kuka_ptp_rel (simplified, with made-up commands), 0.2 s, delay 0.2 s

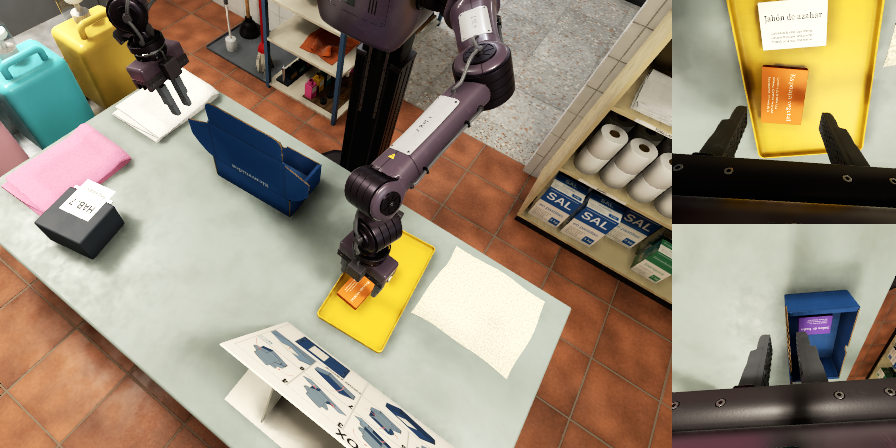R joints 121 32 -126 81 -64 41 -133, 568 -172 1075, -5 27 -96, -100 -6 3, 24. L joints 98 32 -123 51 -71 23 104, 621 354 938, 0 0 -100, 12 99 0, 72. Torso joints 769. Base. Camera 998 454 1749, -48 -23 -85, -55 83 9

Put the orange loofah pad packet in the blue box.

R: PTP_REL {A1 0.02, A2 0.08, A3 0.00, A4 0.08, A5 0.01, A6 -0.03, A7 -0.01}
L: PTP_REL {A1 -2.56, A2 -0.80, A3 0.17, A4 -1.74, A5 1.62, A6 -0.22, A7 -0.11}
L: GRIP(66.2)
